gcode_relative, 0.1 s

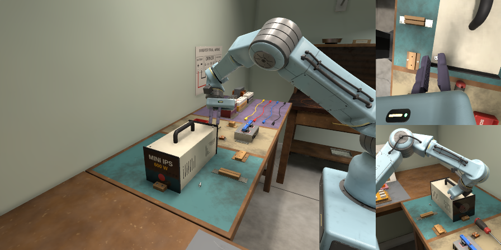R 569 27 943, -19 59 -78, 94 33 2, 15. Camera 276 684 1209, 48 -79 -37, -86 -52 -1

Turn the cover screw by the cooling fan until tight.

G91 G1 X-1.3 Y1.9 Z0.4 A-4.7 B-2.7 C4.0 S14.7
